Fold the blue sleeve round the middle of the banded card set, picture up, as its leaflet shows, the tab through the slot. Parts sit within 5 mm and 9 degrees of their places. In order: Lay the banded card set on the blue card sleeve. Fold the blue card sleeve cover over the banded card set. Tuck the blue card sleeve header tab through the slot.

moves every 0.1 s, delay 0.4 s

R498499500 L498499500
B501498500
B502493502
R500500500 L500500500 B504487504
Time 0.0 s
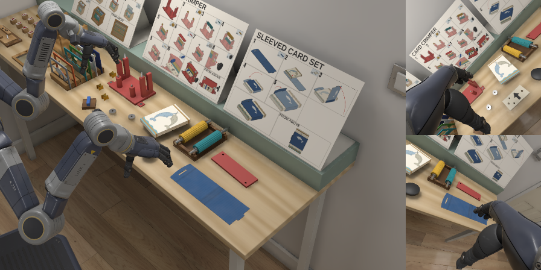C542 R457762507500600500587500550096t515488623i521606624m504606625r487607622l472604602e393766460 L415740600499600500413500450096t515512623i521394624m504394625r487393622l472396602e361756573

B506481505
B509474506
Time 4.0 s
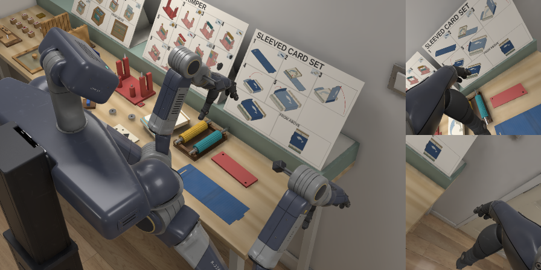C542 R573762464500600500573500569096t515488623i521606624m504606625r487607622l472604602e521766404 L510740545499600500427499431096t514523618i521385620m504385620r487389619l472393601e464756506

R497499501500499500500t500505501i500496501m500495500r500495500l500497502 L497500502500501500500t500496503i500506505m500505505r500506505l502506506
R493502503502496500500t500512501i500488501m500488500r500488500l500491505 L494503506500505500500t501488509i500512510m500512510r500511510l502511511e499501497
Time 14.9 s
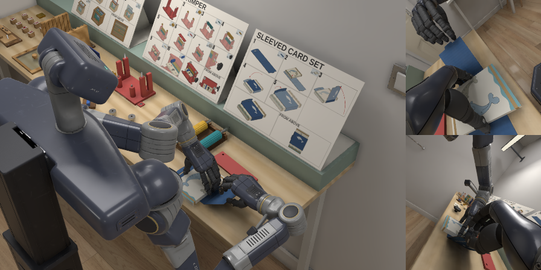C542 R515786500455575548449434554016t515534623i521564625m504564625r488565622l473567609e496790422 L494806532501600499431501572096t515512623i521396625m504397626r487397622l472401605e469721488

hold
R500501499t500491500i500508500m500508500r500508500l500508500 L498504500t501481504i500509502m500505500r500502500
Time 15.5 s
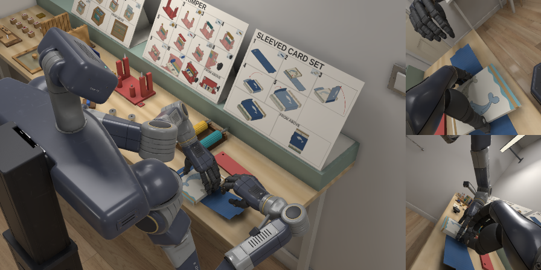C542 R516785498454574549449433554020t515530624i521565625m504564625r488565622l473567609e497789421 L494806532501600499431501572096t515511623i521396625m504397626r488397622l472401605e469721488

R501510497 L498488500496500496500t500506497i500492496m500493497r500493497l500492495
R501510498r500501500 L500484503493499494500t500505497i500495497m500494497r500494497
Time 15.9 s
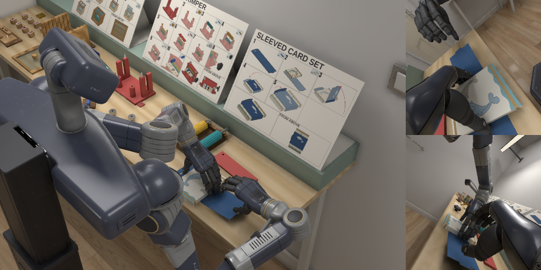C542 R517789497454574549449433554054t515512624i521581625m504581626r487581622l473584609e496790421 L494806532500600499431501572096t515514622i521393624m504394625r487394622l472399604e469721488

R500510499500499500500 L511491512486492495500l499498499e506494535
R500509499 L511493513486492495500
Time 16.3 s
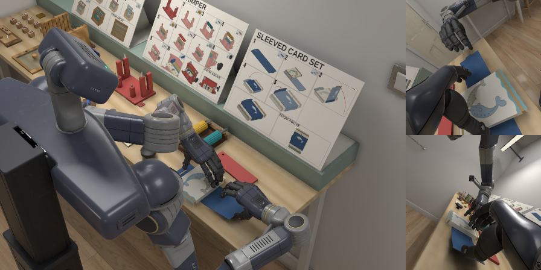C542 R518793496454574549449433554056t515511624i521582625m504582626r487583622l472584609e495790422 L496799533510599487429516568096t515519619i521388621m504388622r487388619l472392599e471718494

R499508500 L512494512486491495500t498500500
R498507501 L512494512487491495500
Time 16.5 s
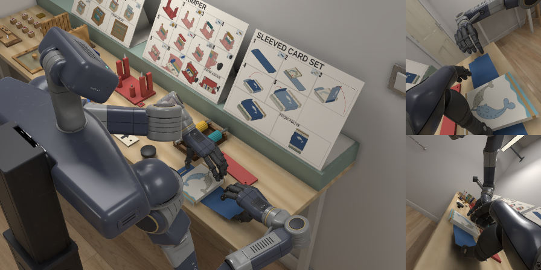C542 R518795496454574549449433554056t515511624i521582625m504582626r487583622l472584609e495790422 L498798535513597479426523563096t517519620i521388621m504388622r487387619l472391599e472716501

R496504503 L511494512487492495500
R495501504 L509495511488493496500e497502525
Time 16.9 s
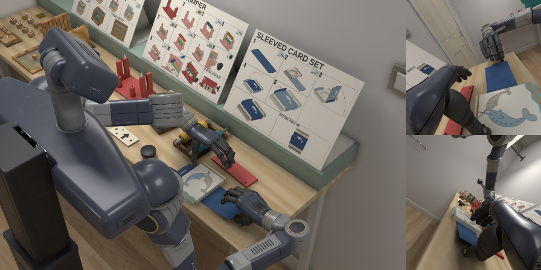C542 R519800496454574549449433554056t515511624i521582625m504582626r487583622l472584609e494790422 L505795540525588459421543544096t515519620i521388621m504388622r487387619l471390598e473717515

R489494509 L501506502497498498500e499508508
R485489514 L499507500e500505505
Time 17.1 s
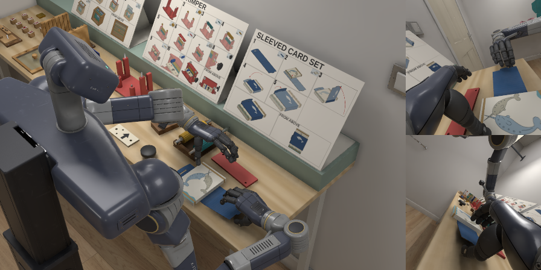C542 R518800497454574549449433554056t515511624i521582625m504582626r487583622l472584609e494790422 L508793542529584454420548537096t515519620i521388621m504388622r487387619l471390598e473718520

R481483518
R480479519
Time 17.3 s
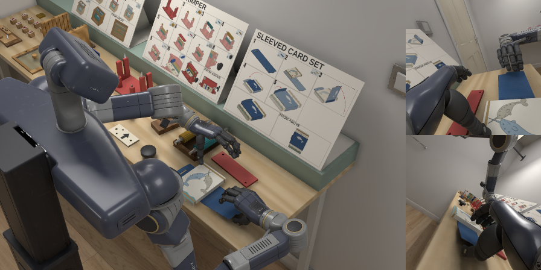C542 R517800498454574548449433554056t515511624i521582625m504582626r487583622l472584609e493791423 L510793545534579448420553528096t515519620i521388621m504388622r487387619l471390598e472718525

R480478519
R481476518e503498501
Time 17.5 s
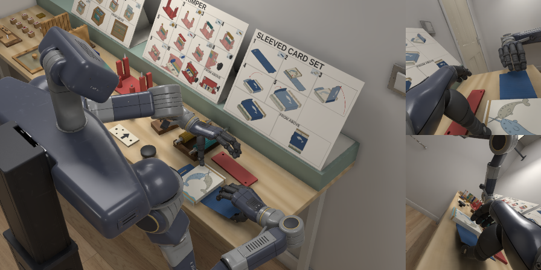C542 R515799500454574548449433554056t515511624i521582625m504582626r487583622l472584609e492791423 L511795545535577447420554526096t515519620i521388621m504388622r487387619l471390598e472720526

R482475517e506497501 Lt499500499
R482476517e507498503
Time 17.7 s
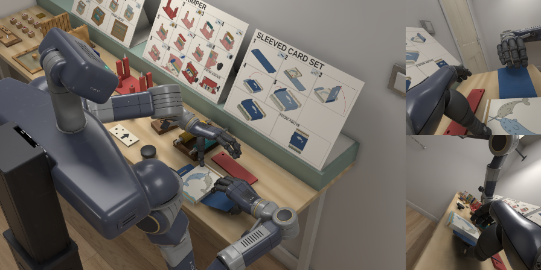C542 R510795505454574548449433554056t515511624i521582625m504582626r487583622l472584609e491792424 L511795545535577447420554526096t515518620i521388621m504388622r487387619l471390598e472720527

R479480519e507499505
R477486522e505500506
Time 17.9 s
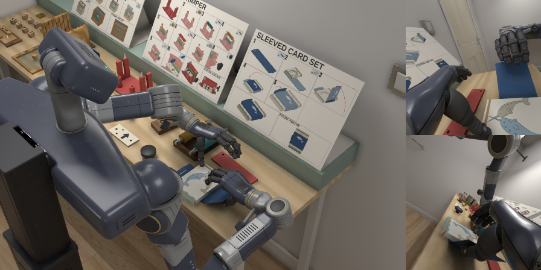C542 R506790509454575548448433554056t515511624i521582625m504582626r487583622l472584609e491792425 L511795545535577447420554526096t516518620i521388621m504388622r487387619l471390598e472720527

R476492523e503500507
R476498523e501500507
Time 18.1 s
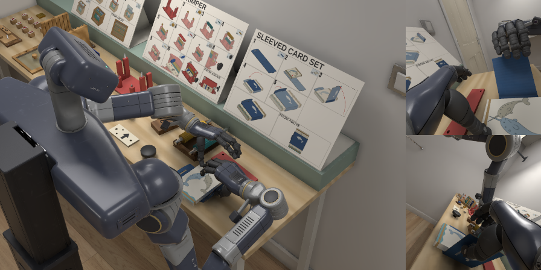C542 R504785512454575548448433554056t515511624i521582625m504582626r487583622l472584609e493791426 L511795545535577447420554526096t516518620i521388621m504388622r487387619l471390598e472720527

R476504523e499501507
R478512521
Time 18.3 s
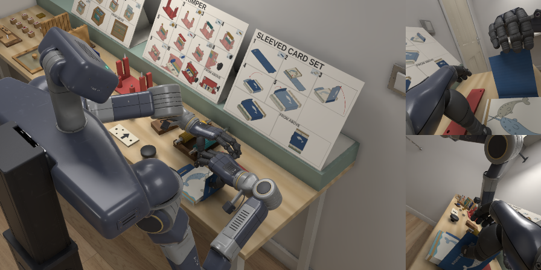C542 R499781516454575548448433554056t515511624i521582625m504582626r487583622l472584609e494791427 L511795545535577447420554526096t516518619i521388621m504388622r487387619l471390598e472720527

R483520517
R491524509499501498500
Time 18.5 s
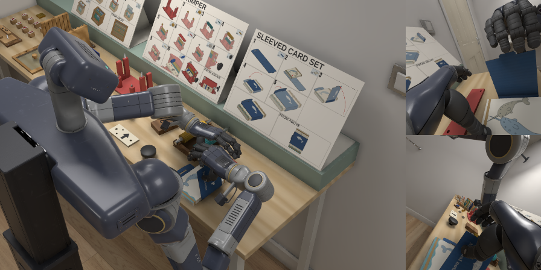C542 R494779522454575548448433554056t515511624i521582625m504582626r487583622l472584609e495791428 L511795545535577447420554526096t516518619i521388621m504388622r487387619l471390598e472720527

R502524499496501495500
R511521491493500492500 Lt498500501
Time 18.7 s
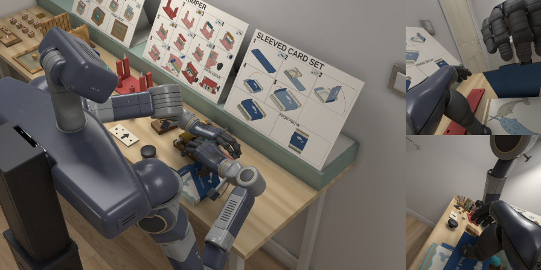C542 R489780527454575548448433554056t515511624i521582625m504582626r487583622l472584609e495791430 L511795545535577447420554526096t516518619i521388621m504388622r487387619l471390598e472720527

R518517487490500490500
R522514485488500489500
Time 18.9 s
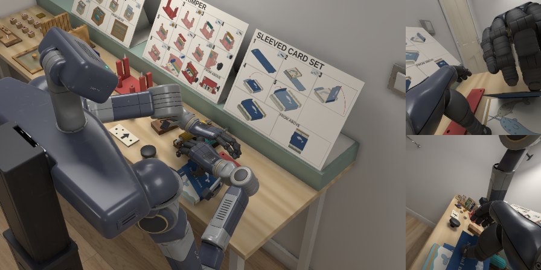C542 R485786531454575548448434554056t515511624i521582625m504582626r487583622l472584609e493792431 L510795545535577447420554526096t516518619i521388621m504388622r487387619l471390598e472720527

R522511485488500488500e524491496
R519509489488500488500
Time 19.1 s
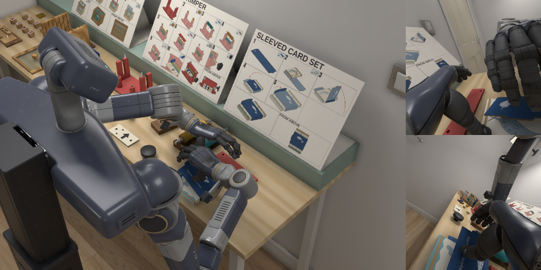C542 R486791530458579545446438557056t515512624i521582625m504582626r487583622l472584609e492792431 L510795545535577447420554526096t515518619i521388621m504388622r487387619l471390598e472720527

R513509493488500488500 Lt498500499
R506509498489500490500 Lt498501499
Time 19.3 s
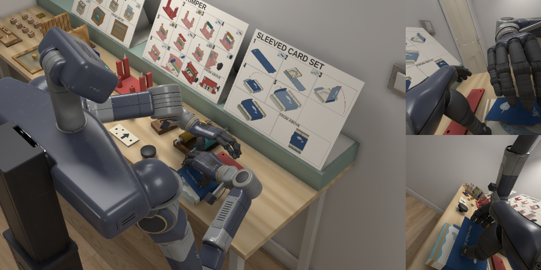C542 R491795527464585538441448562056t515512624i521582625m504582626r487583622l472584609e494791430 L510795545535577447420554526096t515518620i521388621m504388622r487387619l471390598e472720527

R499509503491500492500
R495507505494500493500
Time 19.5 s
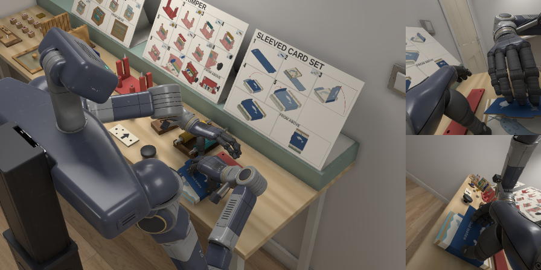C542 R497798524472591530437459566056t515512624i521582625m504582626r487583622l472584609e499790429 L511795545535578447420554526096t515518621i521388621m504388622r487387619l471390598e472720527

R494504505497500496500
R495504503499500498500
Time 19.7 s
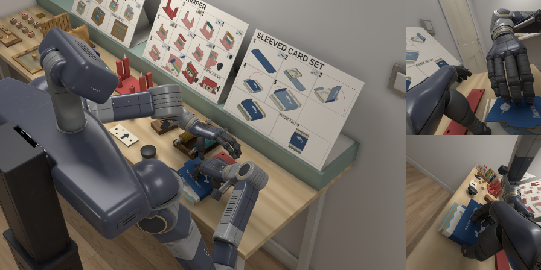C542 R499799522479595523435468569056t515512624i521582625m504582626r487583622l472584609e503788429 L511795545535578447420554526096t515518620i521388621m504388622r487387619l471390598e472720527

R498507501
R499507500500500500500 Lt499501499
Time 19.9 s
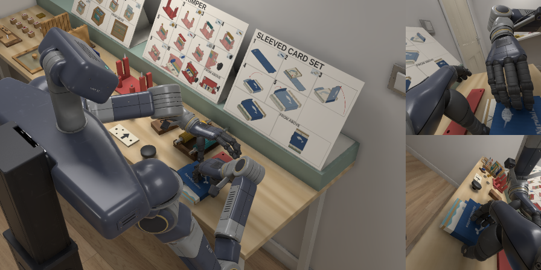C542 R499802523486598515433479571056t515512624i521582625m504582625r487583622l472584609e507786431 L511795545535578447420554526096t515518620i521388621m504388622r487387619l471390598e472720527

Lt499501499
L499501500500500500500
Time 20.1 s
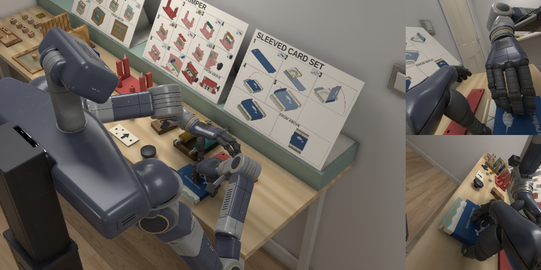C542 R498803524488598513432482571056t515512624i521582625m504582625r487583622l472584609e508786432 L511795545535578447420554526096t515518620i521388621m504388622r487387619l471390598e472720527

hold
hold
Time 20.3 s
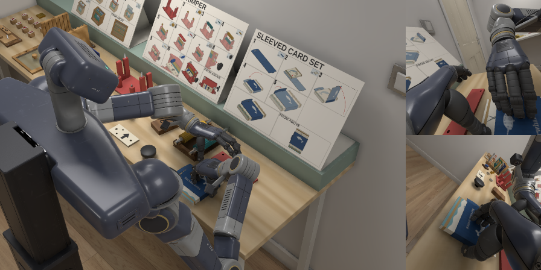C542 R498804524488598513432482571056t515512624i521582625m504582625r487583622l472584609e507786432 L510795545535578447420554526096t515518620i521388621m504388622r487387619l471390598e472720527

L497496501t500494504i500509504m500509503r500509503l501511506
L495492503t500491505i500512505m500513503r500512503l501513508
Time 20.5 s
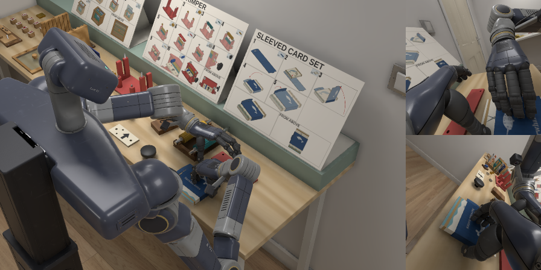C542 R498804524488598514432481571056t515512624i521582625m504583625r487583622l472584609e507786432 L510795545535578447420554526096t515518619i521388621m504388622r487387619l471390598e472720527

L493489504500500499500t501489504i500511504r500511502
Rm499499501 L490490504501501499500t501488502i500508501m500511500r500511501l500504502
L487493505502503497500t500491501i500512500m500512500r500513500l500504502
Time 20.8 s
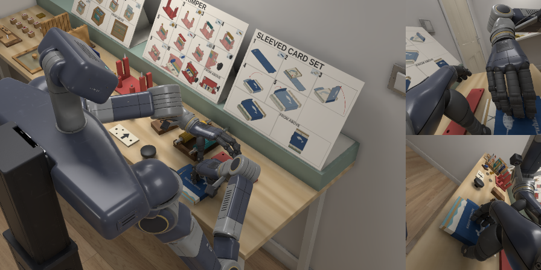C542 R498804524488598514432481571056t515512624i521582625m504583625r487583622l472584609e507786432 L510795545534578447420553526096t515518619i521388621m504388622r487387619l471390598e472720527

L483497505503504495500t500497500i500512500m500512500r500513500l500508503
L480500505504505494500i500512500m500512500r500512500l500507503
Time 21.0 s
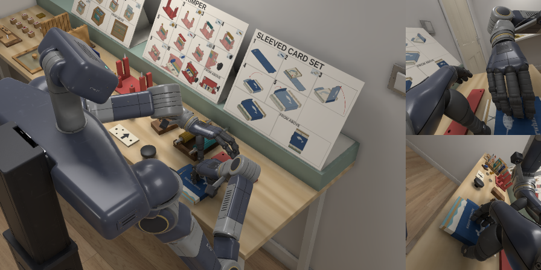C542 R498804524488598514432481571056t515512624i521582625m504583625r487583622l472584609e507786432 L510793545534578447420553526096t514514622i521395624m504395625r487395621l472399604e472719527

L480500505504505494500t500492500i500513500m500512500r500512500l500509502
L479500505504506495500t500488500i500512500m500512500r500512500l500514501e497506512
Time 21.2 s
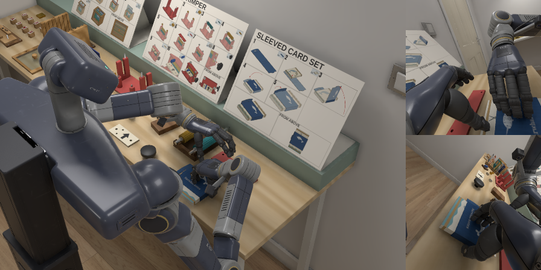C542 R498804524488598514432481571056t515512624i521582625m504583625r487583622l472584609e507786432 L508791546535578448420554527090t515506624i521401625m504401625r487401621l472403606e472718527

R500504499 L479500505504506494500t500489500i500512500m500512500r500512500e496502515
L479500505504506494500t500489500i500512500m500512500r500512500l500510499e495497519
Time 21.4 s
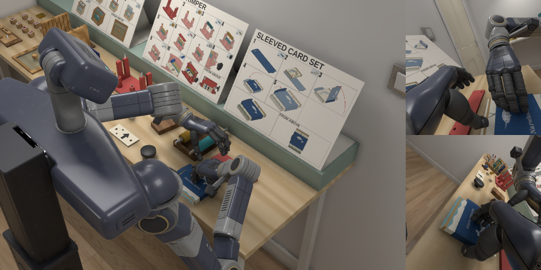C542 R498804524488598514432481571056t515512624i521582625m504583625r487583622l472584609e507786432 L504790548536578449423556531077t515502625i521409625m504410625r487410621l472406607e471719528

Re500499500 L479500505504506494500t500489500i500512500m500512500r500512500l500510499e492490523
L480500505504506494500t500489500i500511500m500510500r500505500l500511500e490486525
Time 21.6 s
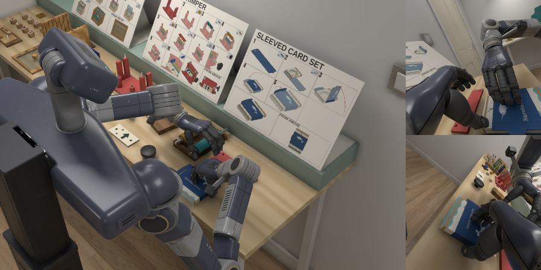C542 R498804524488598514432481571056t515512624i521582625m504583625r487583622l472584609e507786432 L500791549538578450427559536069t515501625i521416625m504417625r487417622l472411609e471721530

L480501505504505494500t500489500i500505500m500505500r500505500l500505500e489490525
L480503504504505495500t500488500i500504500m500503500r500503500l500505500e490495521
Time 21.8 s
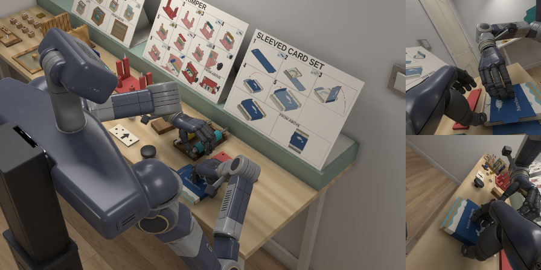C542 R498804524488598514432481571056t515512624i521582625m504583625r487583622l472584609e507786432 L495791550539578451432560541053t515492625i521424625m504425625r487425622l472422610e470721533

Rm500498501 L481506502504505496500t500488500l500503500e491499518
Rm500498502 L485510499502504497500t500491498i500506499m500504499e494505512
